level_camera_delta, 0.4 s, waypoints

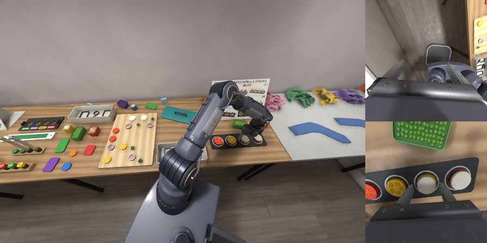R 427 714 423, 0 100 1, 100 0 2, 66. L -434 273 -207, 0 100 0, 34 0 94, 110. Base. Head -70 52. Camera 1522, 0 79 62, 100 0 0

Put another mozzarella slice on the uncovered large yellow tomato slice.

R440459515500500500500 L500500500500500500500 B500500500 E501500
